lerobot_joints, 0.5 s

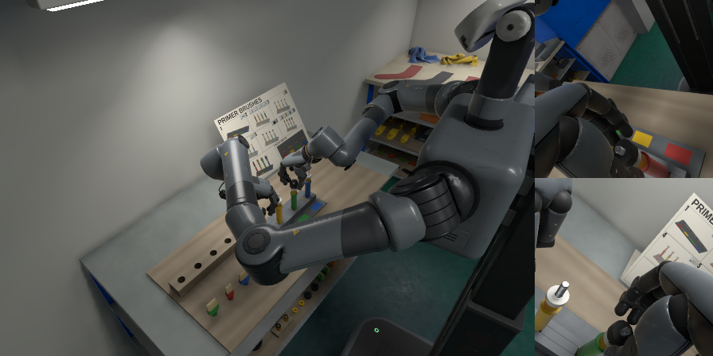R joints 59 45 -78 124 29 -89 97, 502 -13 159, 0 -1 -100, 100 -8 0, 34, tips 16 21 123, 26 71 124, 6 72 124, -13 41 67. L joints 54 53 -50 93 110 -91 -84, 514 146 154, 0 0 -100, 66 75 0, 34, tips 17 -21 123, 26 -72 124, 6 -72 125, -13 -40 67. Torso joints 750. Camera 37 711 875, 48 -61 -63, -81 -58 -6
{"right_j1.pos": 59.4, "right_j2.pos": 44.8, "right_j3.pos": -77.9, "right_j4.pos": 123.9, "right_j5.pos": 28.6, "right_j6.pos": -89.4, "right_j7.pos": 97.2, "right_grip.pos": 35, "right_thumb_x.pos": 16.4, "right_thumb_y.pos": 21.2, "right_thumb_z.pos": 123.3, "right_index_x.pos": 25.8, "right_index_y.pos": 71.4, "right_index_z.pos": 124.2, "right_middle_x.pos": 5.6, "right_middle_y.pos": 72.0, "right_middle_z.pos": 124.4, "right_ring_x.pos": -13.1, "right_ring_y.pos": 40.6, "right_ring_z.pos": 67.0, "left_j1.pos": 53.8, "left_j2.pos": 52.7, "left_j3.pos": -50.3, "left_j4.pos": 93.3, "left_j5.pos": 110.2, "left_j6.pos": -91.1, "left_j7.pos": -84.4, "left_grip.pos": 36, "left_thumb_x.pos": 16.5, "left_thumb_y.pos": -21.4, "left_thumb_z.pos": 123.5, "left_index_x.pos": 25.8, "left_index_y.pos": -72.0, "left_index_z.pos": 124.5, "left_middle_x.pos": 5.6, "left_middle_y.pos": -72.3, "left_middle_z.pos": 124.7, "left_ring_x.pos": -13.1, "left_ring_y.pos": -40.3, "left_ring_z.pos": 66.7, "t1.pos": 750.1}

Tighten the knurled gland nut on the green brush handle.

{"right_j1.pos": 67.7, "right_j2.pos": 61.2, "right_j3.pos": -83.6, "right_j4.pos": 124.2, "right_j5.pos": 53.7, "right_j6.pos": -41.9, "right_j7.pos": 35.3, "right_grip.pos": 35, "right_thumb_x.pos": 16.5, "right_thumb_y.pos": 21.3, "right_thumb_z.pos": 123.4, "right_index_x.pos": 26.1, "right_index_y.pos": 71.1, "right_index_z.pos": 124.1, "right_middle_x.pos": 5.6, "right_middle_y.pos": 72.4, "right_middle_z.pos": 124.3, "right_ring_x.pos": -13.2, "right_ring_y.pos": 40.6, "right_ring_z.pos": 67.1, "left_j1.pos": 41.9, "left_j2.pos": 69.3, "left_j3.pos": -48.8, "left_j4.pos": 116.1, "left_j5.pos": 94.3, "left_j6.pos": -55.0, "left_j7.pos": -31.2, "left_grip.pos": 36, "left_thumb_x.pos": 16.4, "left_thumb_y.pos": -21.3, "left_thumb_z.pos": 123.5, "left_index_x.pos": 26.2, "left_index_y.pos": -72.0, "left_index_z.pos": 124.5, "left_middle_x.pos": 5.6, "left_middle_y.pos": -71.6, "left_middle_z.pos": 124.7, "left_ring_x.pos": -13.3, "left_ring_y.pos": -40.3, "left_ring_z.pos": 66.4, "t1.pos": 751.0}
